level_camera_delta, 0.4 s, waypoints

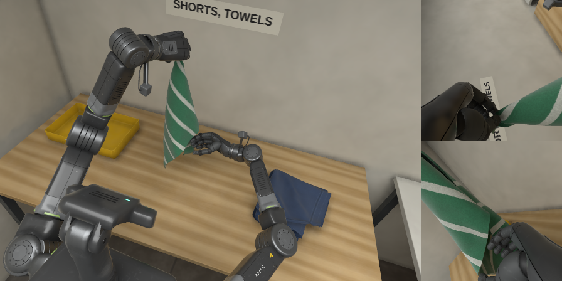R -5 726 725, -95 22 -21, -21 0 98, 42, tips 15 18 124, 21 75 125, 4 76 125, -13 76 122, -27 78 109. L -73 389 784, -4 48 88, -99 12 -11, 0, tips 20 -47 122, 21 -60 127, 4 -49 122, -13 -50 122, -28 -51 109. Base. Camera 1010, 5 69 72, 100 -8 0

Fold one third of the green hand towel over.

R474504497500500500499t500499500i500500500m500500500r500500500l499500500 L500500500t501469481i497527488m501503498r500500500l500500500 B500500500
